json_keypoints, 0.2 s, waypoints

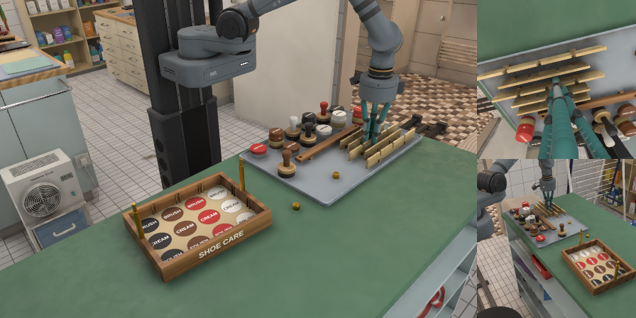R 588 217 35, 0 0 -100, 51 -86 0, 12. Base. Camera 1103 -699 602, -66 53 -53, 65 76 -5
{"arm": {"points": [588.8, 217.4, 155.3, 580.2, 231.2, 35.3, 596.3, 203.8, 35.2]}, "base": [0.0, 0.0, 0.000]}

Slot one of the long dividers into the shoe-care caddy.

{"arm": {"points": [589.0, 217.0, 155.4, 581.1, 229.7, 35.5, 595.8, 204.7, 35.4]}}
